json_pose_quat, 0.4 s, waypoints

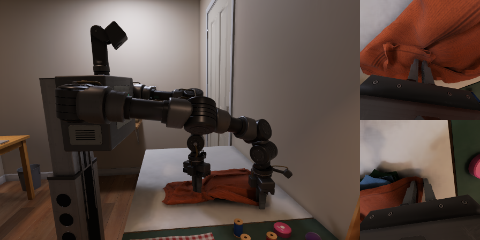R 677 -153 14, 2 6 -100, 2 -100 -6, 19. L 442 -67 20, 1 -9 -100, 78 -62 7, 10. Base. Camera 403 -848 468, -3 98 -18, 100 3 -2
{"right": {"position": [0.677, -0.153, 0.014], "rotation": [0.030, -0.999, -0.009, -0.010], "gripper": 0.019}, "left": {"position": [0.442, -0.067, 0.020], "rotation": [0.045, 0.901, 0.431, -0.016], "gripper": 0.010}, "base": [0.000, 0.000, 0.000]}

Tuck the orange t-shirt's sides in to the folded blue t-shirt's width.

{"right": {"position": [0.677, -0.150, 0.011], "rotation": [0.032, -0.999, -0.012, -0.010], "gripper": 0.007}, "left": {"rotation": [0.047, 0.901, 0.431, -0.015], "gripper": 0.009}}
